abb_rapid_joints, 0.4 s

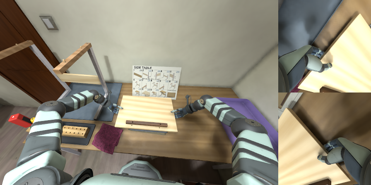R joints 76 43 80 59 56 -33 21, 543 -229 50, 0 95 -32, 0 -32 -95, 18, tips 13 28 104, 18 59 106, 3 59 106, -10 60 102. L joints 81 44 68 69 42 -33 34, 539 189 49, 1 -95 -32, -2 -32 95, 22, tips 13 -26 105, 17 -61 106, 3 -61 106, -11 -61 103. Torso joints 727. Base. Head 6 48. Camera 146 -4 718, 66 7 -75, 10 -100 -1
T_ROB_R: MoveAbsJ [76.2,42.8,80.3,59.0,56.3,-33.0,20.6], vmax, fine, tool0;
T_ROB_R: g_MoveTo 18.3;
T_ROB_R: Set_thumb [13.0,28.1,104.5];
T_ROB_R: Set_index [18.0,59.0,106.1];
T_ROB_R: Set_middle [3.4,59.0,105.9];
T_ROB_R: Set_ring [-10.4,59.5,102.5];
T_ROB_L: MoveAbsJ [80.8,43.5,68.4,68.5,41.5,-33.1,33.5], vmax, fine, tool0;
T_ROB_L: g_MoveTo 21.9;
T_ROB_L: Set_thumb [12.9,-26.5,104.7];
T_ROB_L: Set_index [17.3,-61.3,105.8];
T_ROB_L: Set_middle [3.2,-60.6,106.1];
T_ROB_L: Set_ring [-10.7,-61.0,102.9];
Set_torso [727.1];
Set_base [0.0,0.0,0.0];
Set_head [5.5,47.8];

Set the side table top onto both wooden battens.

T_ROB_R: MoveAbsJ [76.5,43.2,80.4,59.6,56.6,-32.9,20.8], vmax, fine, tool0;
T_ROB_R: g_MoveTo 0.3;
T_ROB_R: Set_thumb [13.1,34.4,104.5];
T_ROB_R: Set_index [18.1,56.7,105.0];
T_ROB_R: Set_middle [3.4,57.4,104.9];
T_ROB_R: Set_ring [-10.5,58.4,102.5];
T_ROB_L: MoveAbsJ [80.5,44.1,68.7,68.3,41.0,-34.4,33.1], vmax, fine, tool0;
T_ROB_L: g_MoveTo 3.6;
T_ROB_L: Set_thumb [12.9,-33.1,104.6];
T_ROB_L: Set_index [17.4,-60.2,105.6];
T_ROB_L: Set_middle [3.2,-58.5,105.1];
T_ROB_L: Set_ring [-10.5,-58.6,102.4];
Set_base [0.1,-0.2,0.0];
